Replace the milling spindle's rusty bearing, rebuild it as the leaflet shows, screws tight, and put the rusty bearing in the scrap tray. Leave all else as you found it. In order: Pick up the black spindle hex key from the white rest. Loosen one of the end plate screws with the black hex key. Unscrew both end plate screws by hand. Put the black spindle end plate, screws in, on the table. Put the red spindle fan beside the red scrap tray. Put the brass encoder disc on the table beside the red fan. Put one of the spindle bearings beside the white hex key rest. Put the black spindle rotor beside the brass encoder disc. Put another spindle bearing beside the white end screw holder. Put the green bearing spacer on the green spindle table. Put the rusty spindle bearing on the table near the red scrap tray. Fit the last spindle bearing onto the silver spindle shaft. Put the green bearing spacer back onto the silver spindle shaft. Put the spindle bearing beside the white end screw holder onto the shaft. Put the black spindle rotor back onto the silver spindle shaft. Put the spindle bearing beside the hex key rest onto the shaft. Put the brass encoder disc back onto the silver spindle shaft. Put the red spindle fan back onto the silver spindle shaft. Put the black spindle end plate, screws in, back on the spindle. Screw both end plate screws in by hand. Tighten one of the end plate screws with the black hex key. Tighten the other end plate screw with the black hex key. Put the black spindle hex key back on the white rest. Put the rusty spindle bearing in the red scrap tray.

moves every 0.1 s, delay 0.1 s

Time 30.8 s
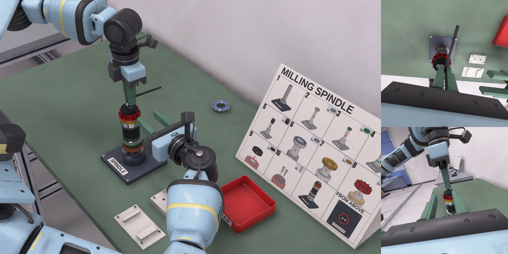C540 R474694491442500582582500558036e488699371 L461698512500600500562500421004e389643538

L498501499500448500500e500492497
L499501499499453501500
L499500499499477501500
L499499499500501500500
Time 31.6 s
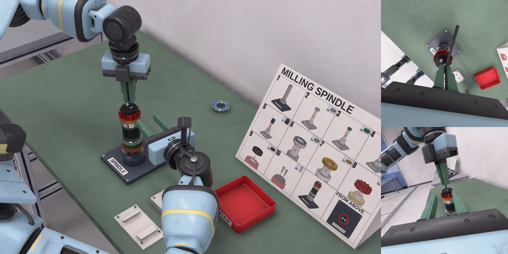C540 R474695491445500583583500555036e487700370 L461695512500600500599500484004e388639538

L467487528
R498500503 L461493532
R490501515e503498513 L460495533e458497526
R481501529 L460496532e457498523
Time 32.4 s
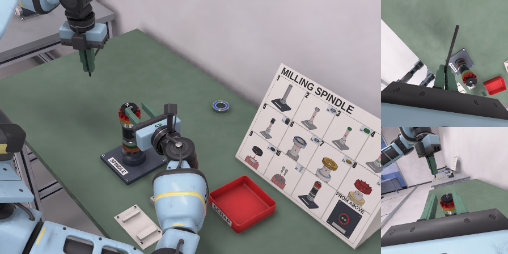C540 R465695505445500583583500555036e489701383 L430688537501600500599499484004e355636556

R486501522 L476497519e475502506
R494502509
hold
hold
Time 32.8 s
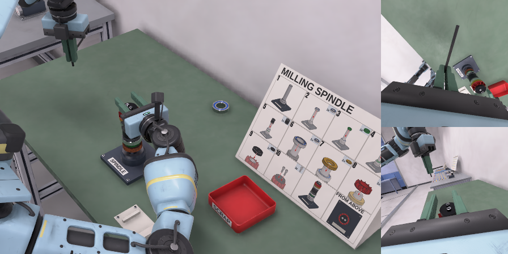C540 R458696515445500583583500555036e488701392 L419687545500600499599500484004e344637560

hold
hold
hold
hold
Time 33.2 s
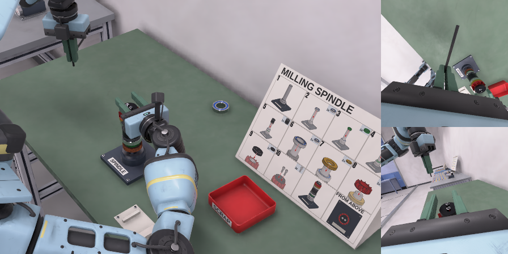C540 R458696515445500583583500555036e488701392 L419687545500600500599500484004e344637560

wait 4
R501507501
R502512502500500499479
R502509502
R500503501500500500500
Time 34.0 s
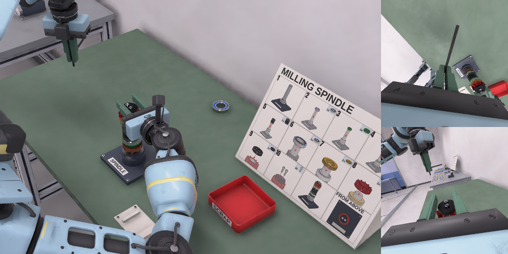C540 R458699515445500583583500555032e488703392 L419687545500600500599500484004e344637560

hold
R499500499
R498500498
R495500498
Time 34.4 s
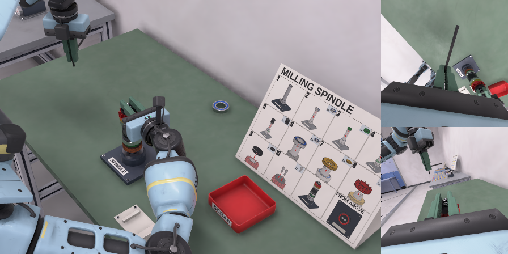C540 R458700515445500583583500555015e487703392 L419687545500600500599500484004e344637560

R490500505
R485500513
R482500518
R483500519
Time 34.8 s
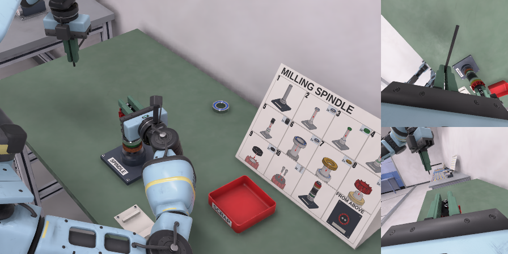C540 R456700518446500584584500554016e487703394 L420687544500600500599500484004e344637560

R492500516
R503499510
R511499498
R515499487
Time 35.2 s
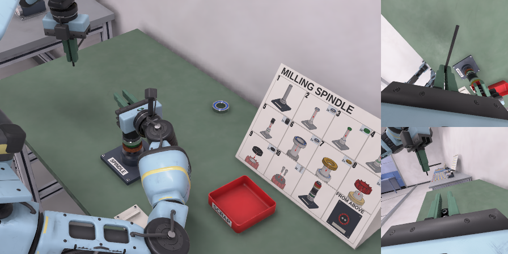C540 R453700524444500583583500556016e486704401 L419687545500600500599500484004e344637560

R518500481
R517500481
R508501484
R497500491
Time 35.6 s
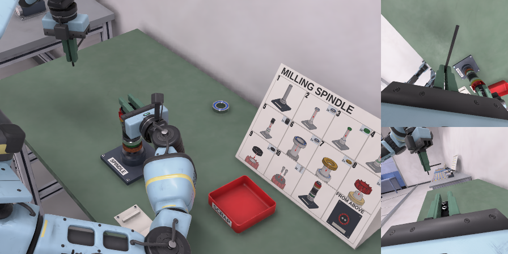C540 R458700517444500583583500556016e487704395 L419687545500600500599500484004e344637560

R488500502
R486500513
R482500519
R483500519
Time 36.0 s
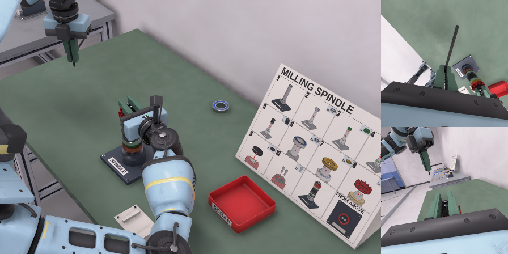C540 R457700518446500584584500554016e487704394 L420687545500600500599500484004e344637560

R492500516
R503500509
R512499497
R515499486e504496486
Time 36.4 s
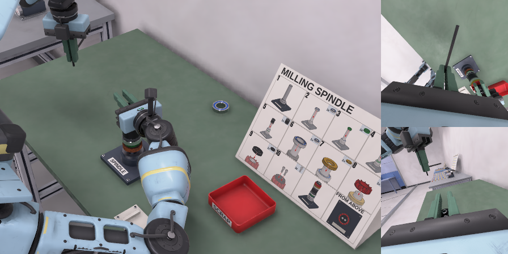C540 R453700524444500583583500556016e486704401 L419687545500600500599500484004e344637560

R518500481
R517500481
R507501484
R496501490
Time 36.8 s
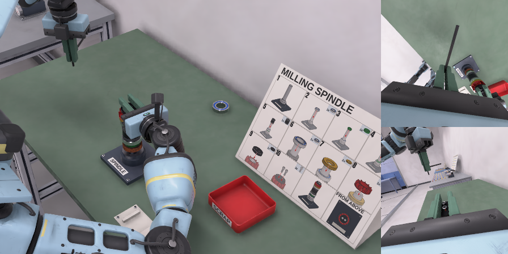C540 R458699517444500583583500556016e487703395 L419687545500600500599500484004e344637560

R489500502
R485500513
R482500519
R483500519
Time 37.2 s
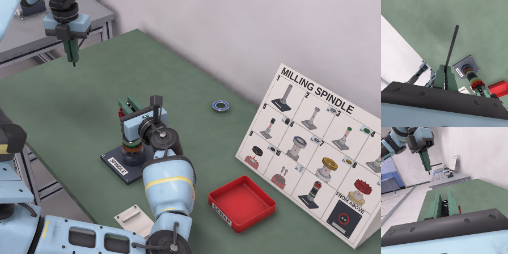C540 R457700518446500584584500554016e487703394 L420687545500600500599500484004e344637560

R493500515
R503500509
R511499498
R514499487
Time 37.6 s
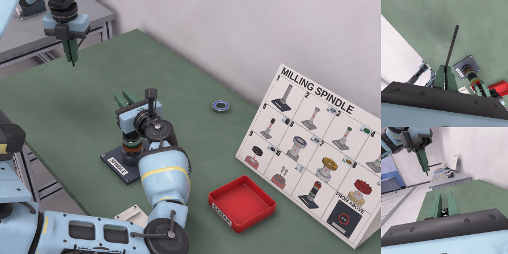C540 R454700524445500583583500555016e486704401 L419687545500600500599500484004e344637560

R518500482
R517501481
R507501484
R497501490
